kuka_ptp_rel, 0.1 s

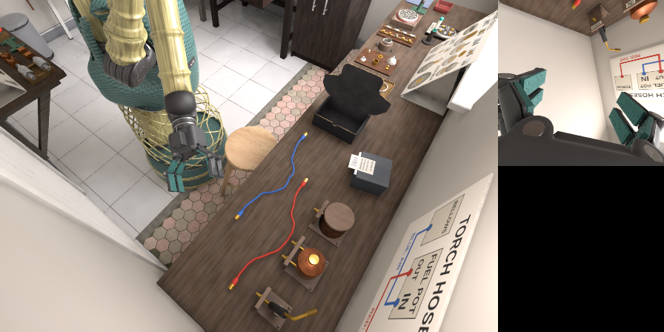R joints 161 -12 -37 137 23 36 -145, 566 -593 301, 57 -78 -26, 78 41 46, 112. Torso joints 427. Base. Camera 805 -814 889, -20 47 -86, 93 37 -2

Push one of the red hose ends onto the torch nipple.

PTP_REL {A1 -0.20, A2 0.77, A3 0.03, A4 -0.78, A5 -0.74, A6 -1.48, A7 4.19}
SET_torso({t1 1.5})
